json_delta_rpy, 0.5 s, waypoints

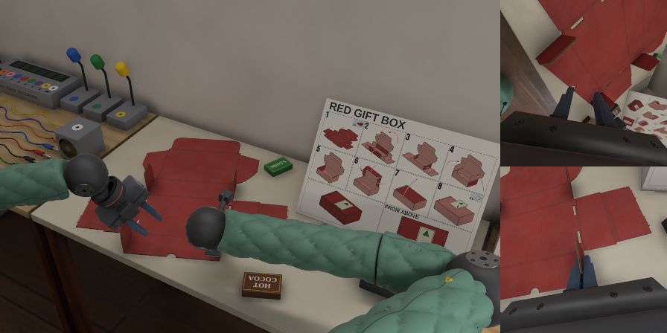R 728 -187 36, 63 0 -78, 0 -100 0, 2. L 711 -26 90, 27 -46 -84, 57 -63 53, 36. Base. Camera -173 -366 948, 79 10 -60, 12 -99 -1

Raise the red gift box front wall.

{"right": {"position": {"x": 22.9, "y": 0.3, "z": 11.3}, "rotation": {"roll": -0.7, "pitch": 31.5, "yaw": -0.3}, "grip": 0.00}, "left": {"position": {"x": 8.6, "y": -36.5, "z": -14.3}, "rotation": {"roll": -20.4, "pitch": 16.6, "yaw": 23.8}, "grip": 0.30}}
